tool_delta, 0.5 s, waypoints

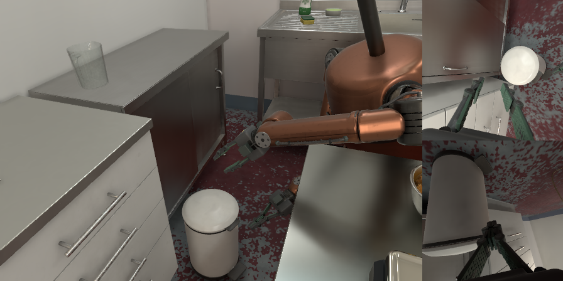R 123 991 820, -81 47 -35, 43 8 -90, 0. L 9 640 815, -61 72 33, 59 69 -42, 48. Camera 1316, -3 56 83, 100 6 0

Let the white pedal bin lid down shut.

R480498438500500500543 L500500500500500500528
